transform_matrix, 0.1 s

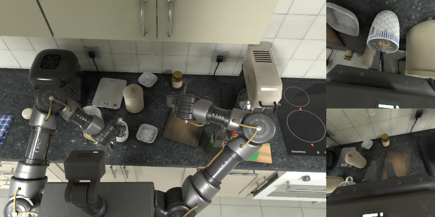R 559 -279 315, 76 4 -64, 6 -100 0, 26. L 503 12 127, 67 -12 -74, 17 99 0, 6. Base. Camera -113 -193 1223, 55 -2 -84, -1 -100 2
right matrix: 0.644 0.057 0.763 0.559 0.037 -0.998 0.043 -0.279 0.764 0.000 -0.645 0.315; gripper: 0.026
left matrix: -0.727 0.168 0.666 0.503 0.122 0.986 -0.115 0.012 -0.676 -0.003 -0.737 0.127; gripper: 0.006
base: 0.000 0.000 0.000

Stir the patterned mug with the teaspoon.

right matrix: 0.644 0.057 0.763 0.559 0.037 -0.998 0.043 -0.278 0.764 0.001 -0.645 0.315
left matrix: -0.727 0.168 0.665 0.508 0.121 0.986 -0.116 0.001 -0.675 -0.003 -0.737 0.120
